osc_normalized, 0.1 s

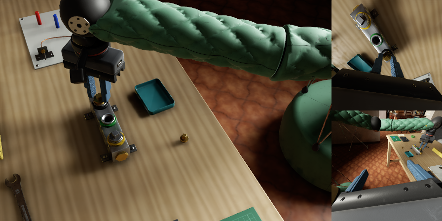R 627 -168 260, 10 92 -38, 97 0 26, 110. L 1048 242 74, 0 0 -100, 81 -59 0, 23. Camera 1066 825 693, -18 -62 -76, -97 25 2

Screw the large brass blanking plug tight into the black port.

[0.000, 0.001, 0.000, 0.000, 0.000, 0.000, -1.00, -0.005, 0.003, 0.000, 0.006, -0.006, 0.317, 0.58]
